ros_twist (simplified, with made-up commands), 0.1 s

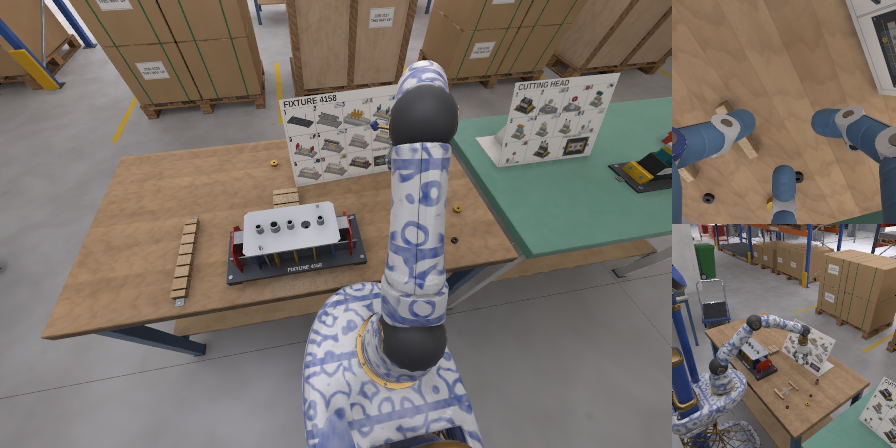R 579 -170 154, -2 0 -100, 56 -83 -1, 45, tips 0 -31 146, 26 15 146, -27 15 146. Base. Camera 9 138 714, 54 -10 -83, -18 -98 0

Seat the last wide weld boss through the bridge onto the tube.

twist: {linear: {x: 0.092, y: -0.200, z: -0.073}, angular: {x: 0.01, y: 0.00, z: 0.05}}
gripper: {position: 0.046}
thumb: {thumb_x: 0.000, thumb_y: 0.000, thumb_z: 0.000}
index: {index_x: 0.000, index_y: 0.000, index_z: 0.000}
middle: {middle_x: 0.000, middle_y: 0.000, middle_z: 0.000}
cmd_vel: {linear: {x: 0.000, y: 0.000}, angular: {z: 0.00}}
